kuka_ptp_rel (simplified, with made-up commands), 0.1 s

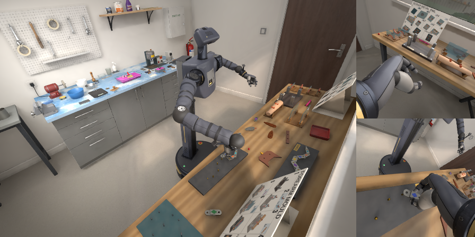R joints 61 73 -73 77 117 -95 -118, 412 -458 58, 0 0 -100, -48 87 0, 6, tips 14 33 124, 15 64 125, 6 45 63, -10 42 56, -22 41 51. L joints 98 124 -125 115 138 -20 -8, 359 459 101, 39 -69 -61, -86 -50 1, 15, tips 15 -26 124, 15 -68 126, 7 -43 74, -10 -40 66, -21 -39 60. Torso joints 730. Base. Camera 601 -1178 824, -47 68 -56, 85 52 -9

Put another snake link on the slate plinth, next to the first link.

R: PTP_REL {A1 -0.20, A2 0.03, A3 0.00, A4 -0.07, A5 0.11, A6 0.39, A7 0.18}
R: GRIP(0.0)
L: GRIP(15.2)
